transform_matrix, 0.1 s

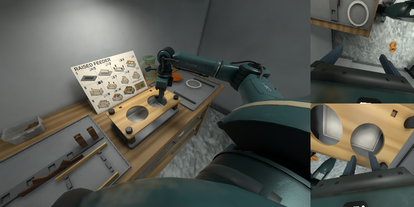R 474 -337 160, 2 6 -100, 67 -74 -3, 37. L 242 413 278, 1 0 -100, -98 -18 -1, 110. Base. Head -34 42. Camera 99 -46 534, 62 -41 -67, -56 -83 0
right matrix: 0.741 0.672 0.023 0.474 0.670 -0.740 0.057 -0.337 0.055 -0.026 -0.998 0.160; gripper: 0.037
left matrix: 0.176 -0.984 0.007 0.242 -0.984 -0.176 0.001 0.413 0.000 -0.007 -1.000 0.278; gripper: 0.110
base: 0.000 0.000 0.000
head: -0.590 0.733

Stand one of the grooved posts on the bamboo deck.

right matrix: 0.639 0.769 0.029 0.479 0.763 -0.638 0.101 -0.282 0.097 -0.043 -0.994 0.157
left matrix: 0.177 -0.984 0.007 0.242 -0.984 -0.177 0.001 0.413 0.000 -0.007 -1.000 0.278
